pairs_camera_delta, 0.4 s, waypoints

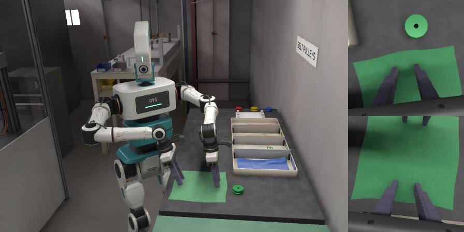R 32 301 1501, 39 88 28, -17 36 -92, 38. L 200 304 1470, 19 93 32, -18 35 -92, 38. Base. Camera 844, -5 -93 -36

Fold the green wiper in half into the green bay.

R: position x=-1 y=+12 z=+5 rotation rx=+0.0 ry=+0.0 rz=+0.1 | L: position x=+0 y=+12 z=+5 rotation rx=-0.1 ry=+0.0 rz=+0.0 | base forward=+0 left=+0 turn_left=+0.0
